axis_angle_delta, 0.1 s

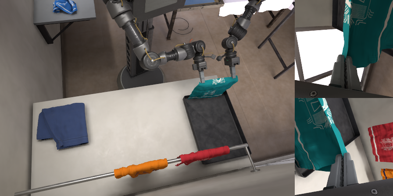R 572 85 1066, 81 -13 -56, 51 -30 81, 2. L 630 284 1067, 81 -14 -56, -51 30 -81, 2. Base. Camera 890 -547 2089, -33 24 -91, 46 88 7

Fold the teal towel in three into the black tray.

right position: 0.5 -0.2 -1.1; rotation: 0.27 0.96 -0.04 0.6; gripper: 0.4
left position: 0.4 -0.1 -1.1; rotation: 0.24 0.70 0.67 0.8; gripper: 0.0
base: 0.0 0.0 0.0
